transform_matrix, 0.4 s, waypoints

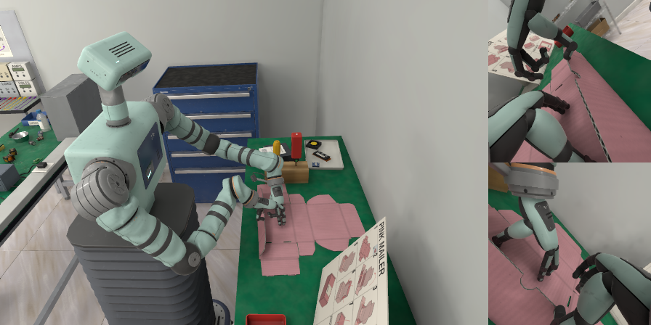R 433 71 895, 15 1 -99, 99 7 15, 31, tips 13 9 91, 13 70 91, 5 36 63. L 454 154 843, 2 -2 -100, -28 96 -3, 81, tips 13 9 103, 18 -89 104, 4 -90 105. Base. Camera 444 -852 1745, -9 83 -55, 100 6 -6
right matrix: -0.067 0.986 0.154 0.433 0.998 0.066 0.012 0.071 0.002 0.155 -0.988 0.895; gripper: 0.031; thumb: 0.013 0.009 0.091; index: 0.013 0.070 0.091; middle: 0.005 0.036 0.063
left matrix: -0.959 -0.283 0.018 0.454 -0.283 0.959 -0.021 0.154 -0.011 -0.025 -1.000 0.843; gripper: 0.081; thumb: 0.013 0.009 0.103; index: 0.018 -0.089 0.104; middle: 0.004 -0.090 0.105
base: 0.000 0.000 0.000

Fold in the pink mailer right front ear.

right matrix: -0.063 0.959 0.278 0.394 0.998 0.061 0.016 -0.003 -0.002 0.278 -0.960 0.905; index: 0.012 0.070 0.091; middle: 0.006 0.036 0.062
left matrix: -0.960 -0.280 0.002 0.452 -0.280 0.960 0.000 0.155 -0.002 -0.001 -1.000 0.831; gripper: 0.071; thumb: 0.013 0.006 0.103; middle: 0.005 -0.082 0.107
